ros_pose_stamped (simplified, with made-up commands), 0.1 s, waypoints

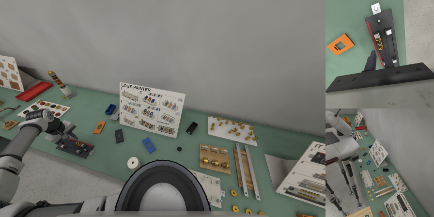R 526 523 77, 1 1 -100, -94 33 -1, 21. Base. Head 0 49. Camera 248 0 674, 66 0 -75, 0 -100 0
pose: {position: {x: 0.5265, y: 0.5232, z: 0.0770}, orientation: {x: -0.578, y: 0.816, z: 0.000, w: 0.006}}
gripper: {position: 0.0210}
base: {forward: 0.0000, left: 0.0000, turn_left: 0.000}
head: {pan: 0.000, tilt: 0.852}

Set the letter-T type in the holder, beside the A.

pose: {position: {x: 0.5177, y: 0.4790, z: 0.1081}, orientation: {x: -0.512, y: 0.859, z: -0.004, w: 0.003}}
base: {forward: 0.0000, left: 0.0001, turn_left: 0.000}
head: {pan: -0.001, tilt: 0.851}
